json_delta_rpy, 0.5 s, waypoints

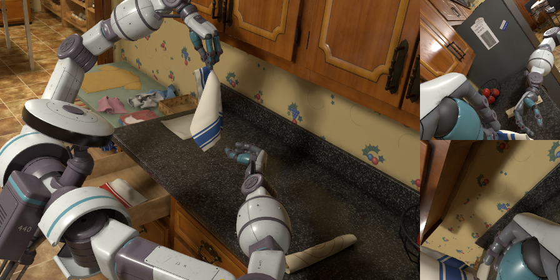R 673 -101 1146, -8 100 -6, 100 7 -6, 27, tips 21 34 153, 30 81 155, 6 82 154. L 676 67 1400, 16 -24 -96, -13 96 -26, 0, tips 22 -52 152, 33 -67 155, 7 -53 151. Base. Camera -306 -1171 1957, 55 68 -47, 79 -60 6

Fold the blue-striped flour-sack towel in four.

{"right": {"position": {"x": -6.3, "y": 10.8, "z": 3.6}, "rotation": {"roll": 3.9, "pitch": 2.7, "yaw": 5.0}, "thumb": {"thumb_x": -0.1, "thumb_y": 0.1, "thumb_z": 0.0}, "index": {"index_x": 0.0, "index_y": -0.1, "index_z": 0.0}, "middle": {"middle_x": 0.0, "middle_y": 0.8, "middle_z": 0.1}}, "left": {"position": {"x": -2.0, "y": -6.4, "z": 29.7}, "rotation": {"roll": -1.5, "pitch": -3.5, "yaw": -4.1}, "thumb": {"thumb_x": 3.5, "thumb_y": -29.2, "thumb_z": -14.0}, "index": {"index_x": -3.9, "index_y": 21.5, "index_z": -10.3}, "middle": {"middle_x": 0.0, "middle_y": 2.8, "middle_z": -1.6}}}
